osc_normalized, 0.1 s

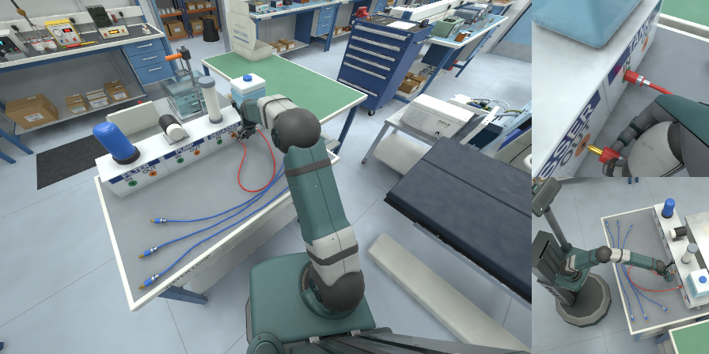R 722 215 49, 11 65 -75, 53 -68 -51, 2, tips 14 35 124, 16 60 125, 7 45 63. Base. Camera 15 165 632, 61 -7 -79, -11 -99 0

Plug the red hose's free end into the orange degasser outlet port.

[-0.011, 0.009, 0.000, 0.030, 0.040, -0.080, 1.00, 0.006, -0.001, 0.001, 0.000, 0.000, 0.000, 0.000, 0.000, 0.000, 0.000, 0.000, 0.000]
